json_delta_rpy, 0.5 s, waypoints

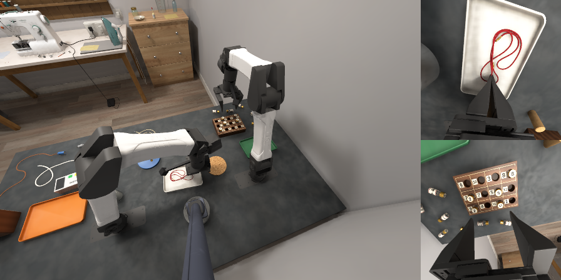R 397 -293 121, 0 2 -100, 6 100 2, 75. L 157 -5 25, -1 4 -100, 100 -7 -1, 0. Camera -92 -23 634, 53 -18 -83, -32 -95 0

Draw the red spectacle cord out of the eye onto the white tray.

{"right": {"position": {"x": 0.0, "y": 0.1, "z": 0.0}}, "left": {"position": {"x": 1.5, "y": -12.2, "z": -8.0}, "rotation": {"roll": -0.8, "pitch": -0.2, "yaw": 0.3}}}
